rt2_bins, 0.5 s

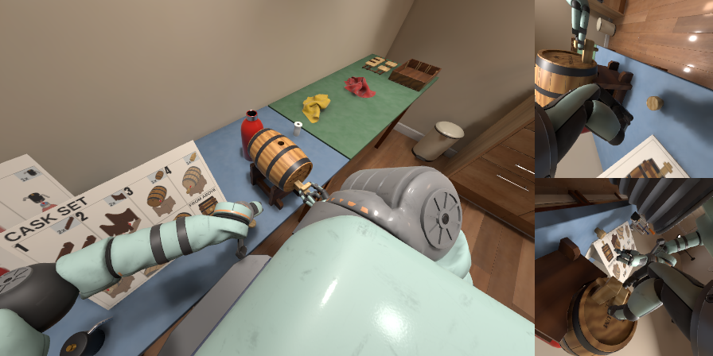R 164 -386 150, 98 -16 -8, 16 99 3, 22, tips 12 15 104, 12 62 105, 5 37 53. L 263 -211 96, 46 5 -89, 18 97 15, 0, tips 18 -37 67, 15 -40 104, 5 -37 63. Base. Head -49 52. Camera 72 -59 626, 36 -47 -81, -75 -66 5

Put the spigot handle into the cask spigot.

0 128 128 128 128 128 128 161 127 110 130 126 146 131 128 128 129 128 128 128 128 128 128 255 128 128 128 128 128 128 128 128 128 128 128 128 128 128
